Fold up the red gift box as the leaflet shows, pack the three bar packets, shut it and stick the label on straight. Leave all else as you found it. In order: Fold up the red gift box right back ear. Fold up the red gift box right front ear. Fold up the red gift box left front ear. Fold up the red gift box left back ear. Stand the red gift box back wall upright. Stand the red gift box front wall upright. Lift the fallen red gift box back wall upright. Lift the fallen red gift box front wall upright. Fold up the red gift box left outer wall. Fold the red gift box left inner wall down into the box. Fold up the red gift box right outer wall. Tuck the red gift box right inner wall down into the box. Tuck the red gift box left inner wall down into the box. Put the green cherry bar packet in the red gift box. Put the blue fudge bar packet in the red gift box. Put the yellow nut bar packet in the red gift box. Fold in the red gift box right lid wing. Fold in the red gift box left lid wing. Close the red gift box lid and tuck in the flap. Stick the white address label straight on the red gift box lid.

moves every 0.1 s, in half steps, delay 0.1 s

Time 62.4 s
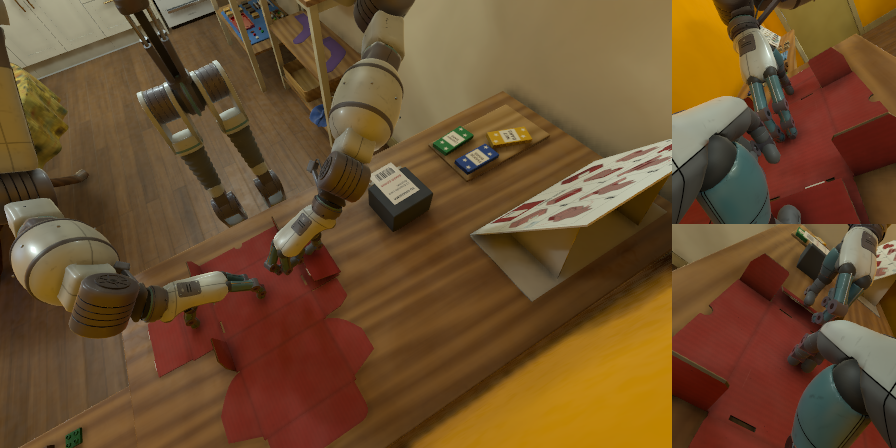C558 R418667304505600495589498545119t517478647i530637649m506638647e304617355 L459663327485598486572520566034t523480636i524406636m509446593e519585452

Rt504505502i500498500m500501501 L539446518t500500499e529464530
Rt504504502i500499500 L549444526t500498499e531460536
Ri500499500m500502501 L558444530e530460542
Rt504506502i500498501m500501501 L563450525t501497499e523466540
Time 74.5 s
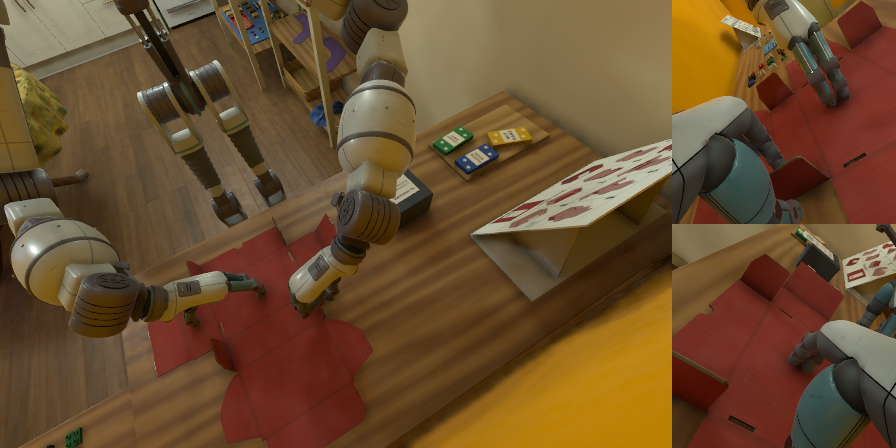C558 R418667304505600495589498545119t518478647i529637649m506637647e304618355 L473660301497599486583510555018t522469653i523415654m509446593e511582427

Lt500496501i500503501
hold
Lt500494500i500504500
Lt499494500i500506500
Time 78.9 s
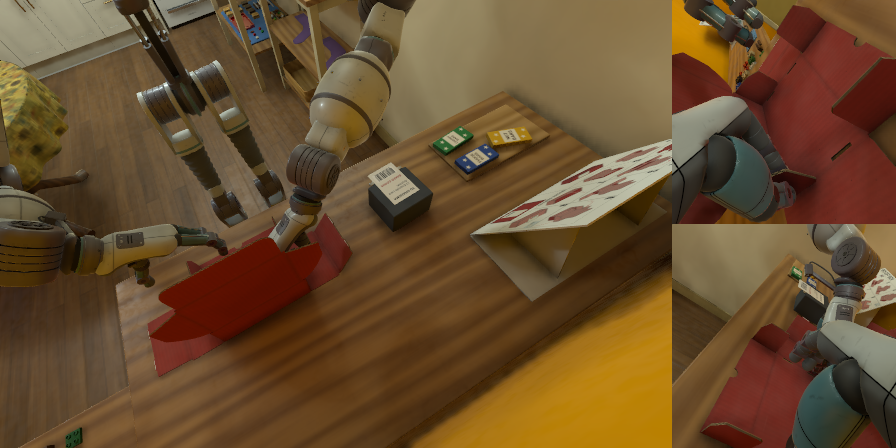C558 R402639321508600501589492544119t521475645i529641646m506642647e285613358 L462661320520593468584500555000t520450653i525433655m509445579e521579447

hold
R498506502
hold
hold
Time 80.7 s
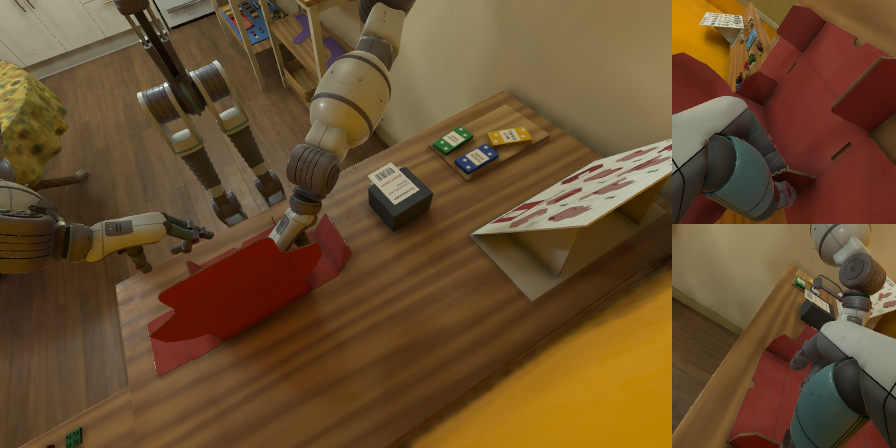C558 R397638326509599504589490544092t521484651i522632652m507561612e277613364 L462661320520593468584500555000t521450653i525433655m509444579e521580447

Rm501497492
Rm500499495
Rt500503501i500498501
R500506498t500507502i500495502
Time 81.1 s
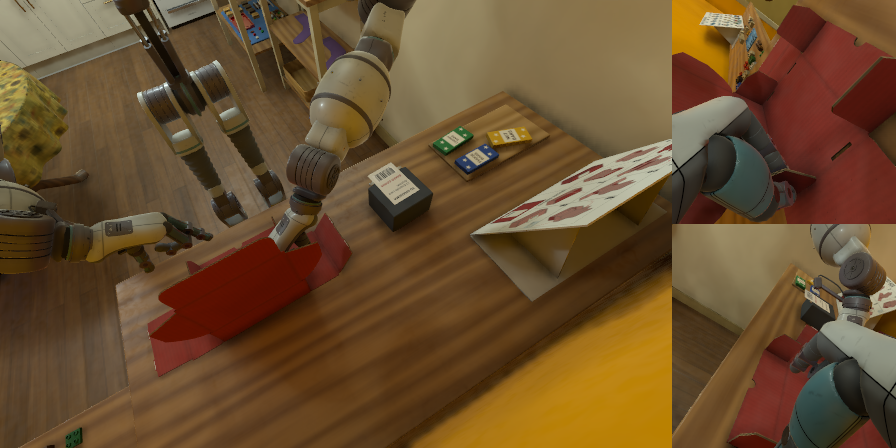C558 R397638326509599504589490544085t521486652i521629653m508555595e277613364 L462661320520593468584500555000t521450653i525433655m509444579e521580447

R500508498t500510501i500492502m500500499
R500510500t500511500i500490501
R500508500t500510499i500490500
R500508500t500509500i500490500
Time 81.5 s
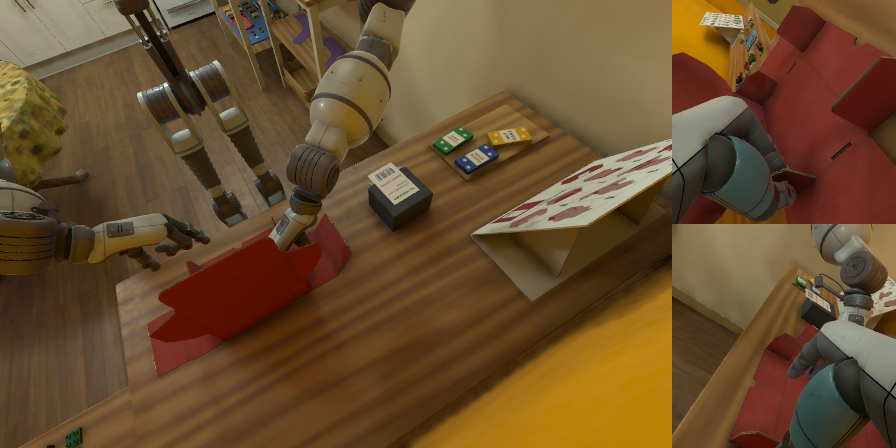C558 R397640327509599504589490544067t522499653i522618655m508555593e277613364 L462661320520593468584500555000t521450653i525433655m509444579e521580447

R502508500t500510500i500491500
R502508500t500511500i500490500 Lt510482494
R502508500t500511500i500490500
R500508500t500511500i500489500
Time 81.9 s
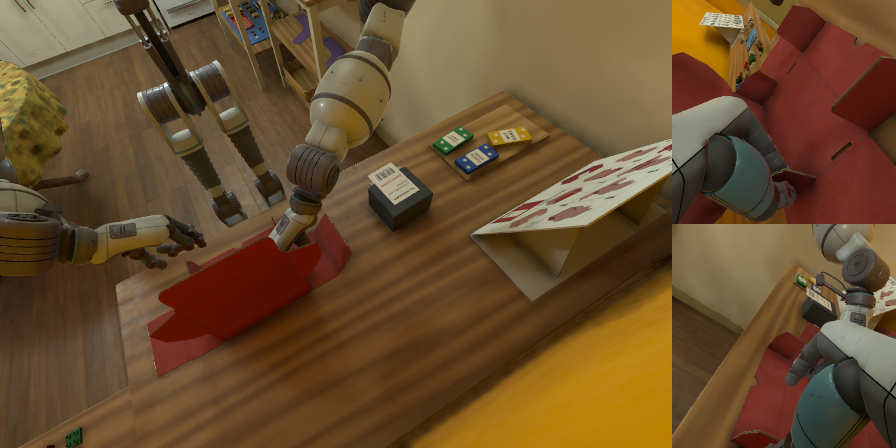C558 R397641327509599504589490544048t521511653i522606655m508555593e277613365 L462661320520593468584501555000t521450653i525433655m509444579e521580447

R500508500t500510500i500489500
R500508500t500509500i500489500
R500508498t500509500i501489500
R500508500t500509500i501495500
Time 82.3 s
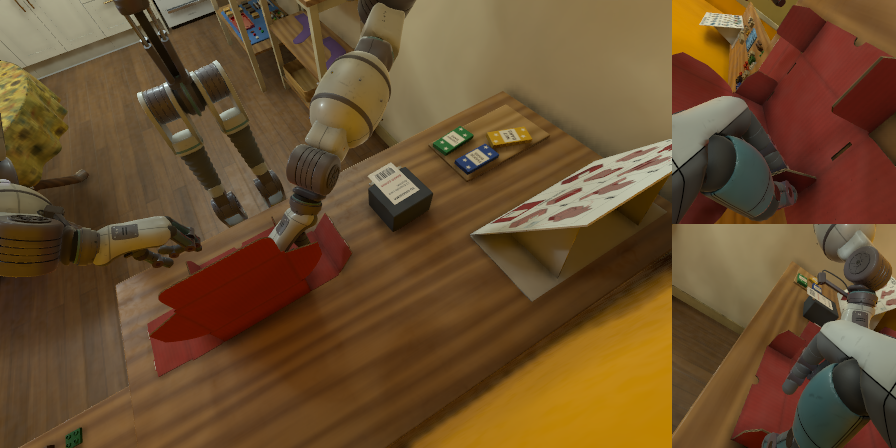C558 R397642327509599504589490544029t521523653i522592655m508555593e277614365 L462661320520593468584500555000t522450653i525433655m509444579e521580447

R500508500t500502500i501495500
R502508500t500503500i500497500
R502508498i500495499m500500499
R500508498t501512497i501488497m500500497
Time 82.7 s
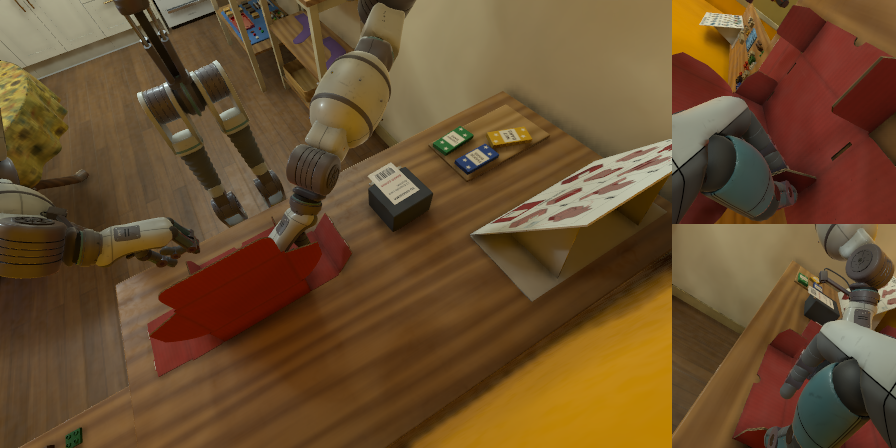C558 R397644327509599504589490544020t521529653i523586655m508555593e277614365 L462662320520593468584500555000t522450653i525433655m509444579e521580447

R500508500t500501500i500499500m500499500
R500508500i500504501m500500501
R502508500i499506501
R500510498
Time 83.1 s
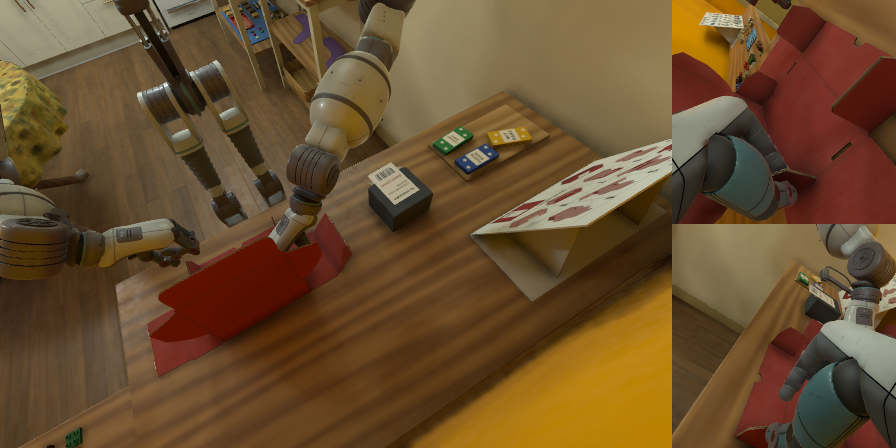C558 R397645327509599504589490544016t521532653i523584655m508554593e277614366 L462662320520593468584500555000t522450653i525433655m509444579e521580447

R500508500
R500508500
R502510500
R502522498
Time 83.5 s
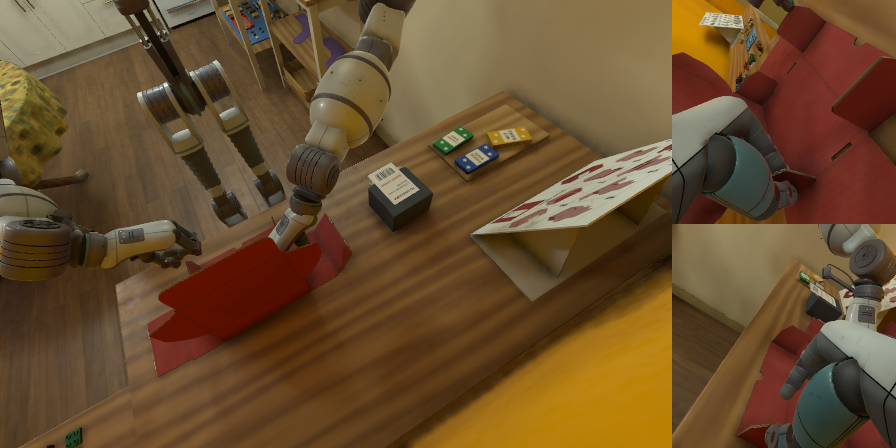C558 R397647327509599504589490544018t521531653i523585654m508554593e277614366 L462662320520593468584500555000t522450653i525433655m509444579e521580447

R500532498
R500536500
R500538500
R500538500
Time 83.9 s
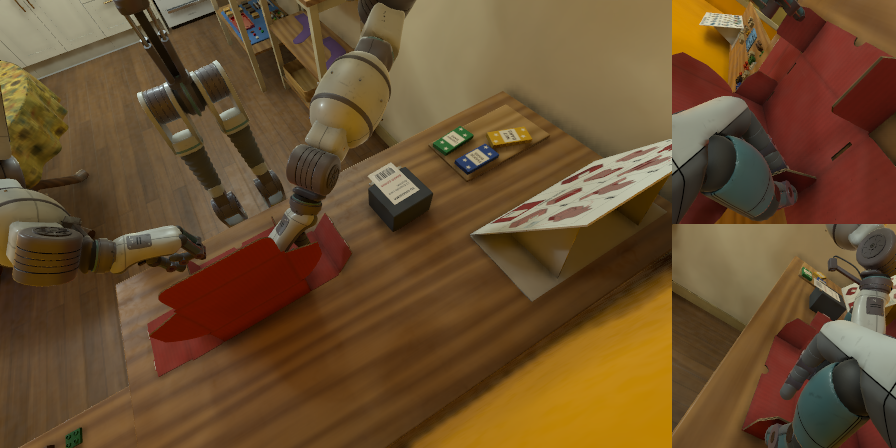C558 R397653327509599504589490544018t521531653i523585654m508554593e277615368 L462662320520593468584500555000t522450653i525433655m509444579e521580447

R500536498
R500522498
hold
hold
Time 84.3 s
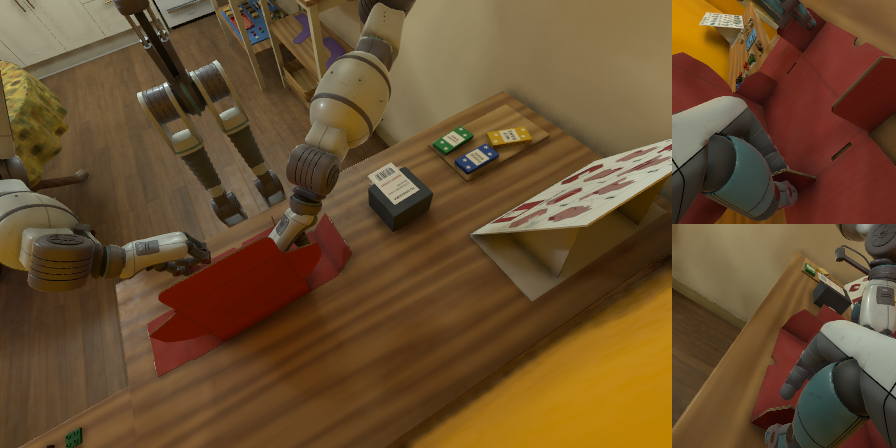C558 R397658327509599504589490544018t521531653i523585654m508554593e277617370 L462662320520593468584500555000t522450653i525433655m509444579e521580447

hold
hold
R502500500
R504498499
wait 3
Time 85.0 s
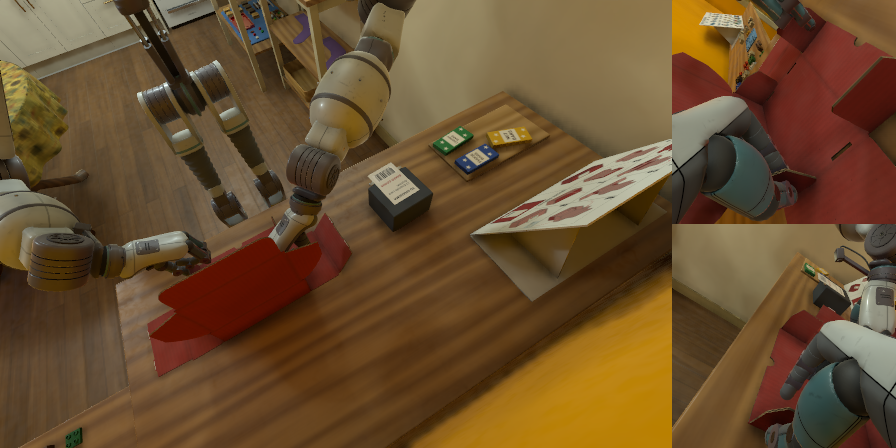C558 R397658327509599504589490544018t521531653i523585654m508554593e278617369 L462662320520593468584500555000t522450653i525433655m509444579e521580447

Rt500505500i500498500
R500500498t500506500i500497501
Rt500506500
Rt500505500i501495500
Rt500504500i501493500
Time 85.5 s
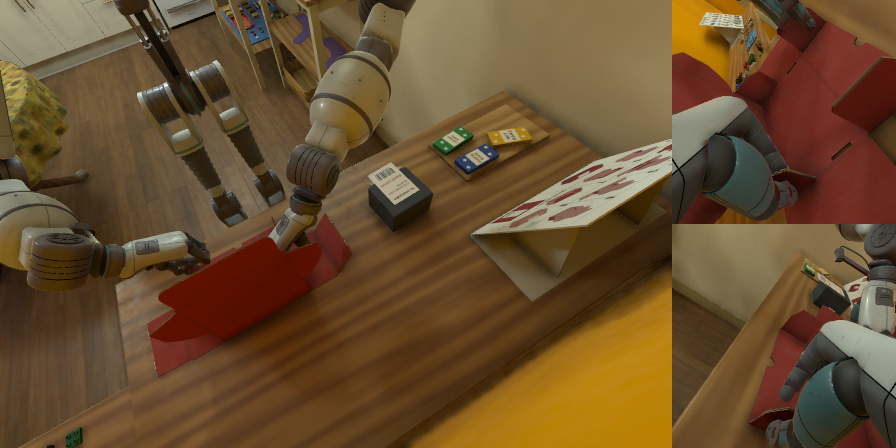C558 R397658327509599504589490544012t521536653i523583655m508554593e278616369 L462662320520593468584500555000t522450653i525433655m509444579e521580447

Rt500504500i501493500
Rt500504500i501494500
Rt500505500i501494500
Rt500505500i501494500
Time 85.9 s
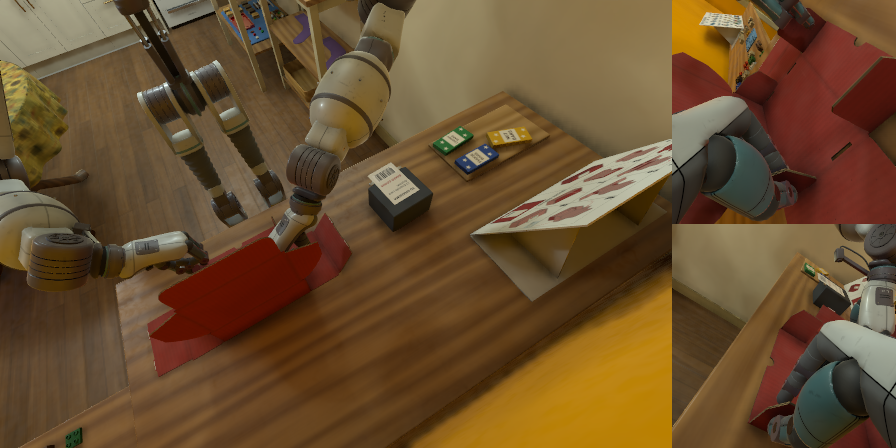C558 R397658327509599504589490544003t522541653i524575655m508554593e278616369 L462662320520593468584500555000t522450653i525433655m509444579e521580447

Rt499505500i500494500
Rt499505500i500494500
Rt500505500
R503496495t500502499
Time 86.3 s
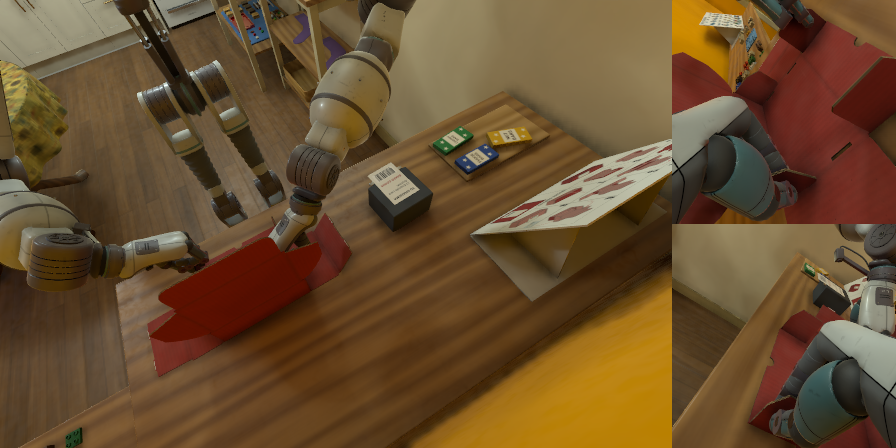C558 R397658327509599504589490544000t521546654i524568656m508554593e278616369 L462662320520593468584500555000t522450653i525433655m509444579e521580447

R509488486t501508497i502491497m500500498
R514482479t502515494i503484494m500499496
R518480471t501520492i503482492
R520482469m500500496
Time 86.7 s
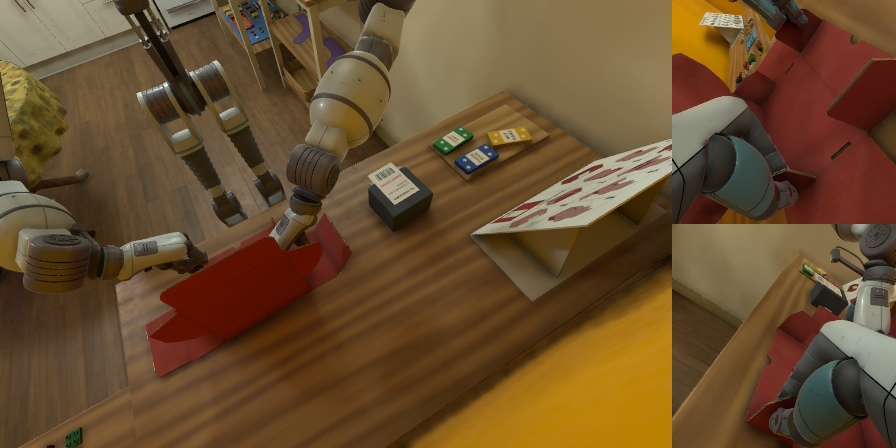C558 R398656325509599504589490544000t522546653i525565655m508554591e279616367 L462662320520593468584500555000t522450653i525433655m509444579e521580447

R523486466t501520493m500500496e533502480
R525490466500500500500i503485494m500500496
R527496465498500502500m500500496
R527500465497500505500 Li502514494
